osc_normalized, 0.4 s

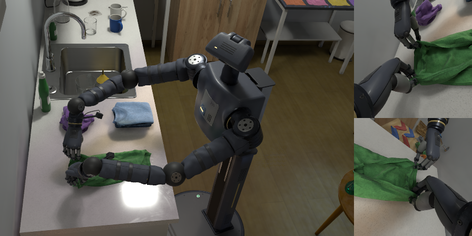R 663 -132 50, -1 0 -100, 41 91 -1, 0, tips 16 45 122, 21 59 126, 3 57 125, -13 53 122, -28 54 110. L 687 18 52, 0 1 -100, -37 93 1, 0, tips 17 -45 121, 21 -59 125, 4 -57 124, -12 -54 122, -27 -56 109. Base. Camera 917 1126 1434, -37 -65 -66, -91 41 11

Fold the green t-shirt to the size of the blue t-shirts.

[0.047, 0.090, -0.083, -0.004, -0.009, -0.035, 1.00, 0.000, 0.000, 0.000, 0.000, 0.000, 0.000, 0.000, 0.000, 0.000, 0.000, 0.000, 0.000, 0.000, 0.000, 0.000, -0.005, -0.098, -0.084, -0.005, -0.009, 0.060, 1.00, 0.000, 0.000, 0.000, 0.000, 0.000, 0.000, 0.000, 0.000, 0.000, 0.000, 0.000, 0.000, 0.000, 0.000, 0.000, 0.000, 0.000, 0.000]
